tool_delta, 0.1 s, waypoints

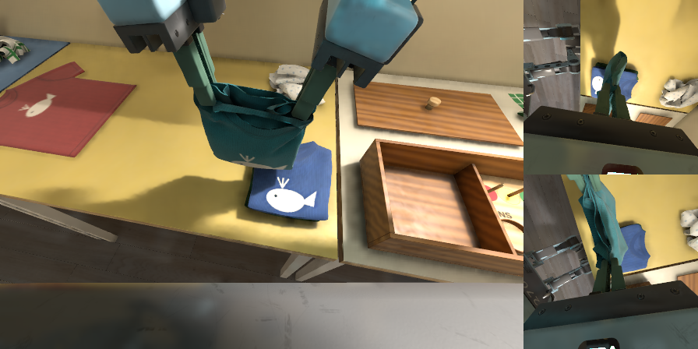R 52 159 200, -25 97 6, 21 0 98, 5. L -69 157 224, 13 99 -3, 21 0 98, 6. Base. Head 0 58. Camera 394, 0 85 53, 100 0 0

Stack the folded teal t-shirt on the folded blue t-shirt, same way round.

R500500500500500500495 L501500499500500500501 B493476507 E500498
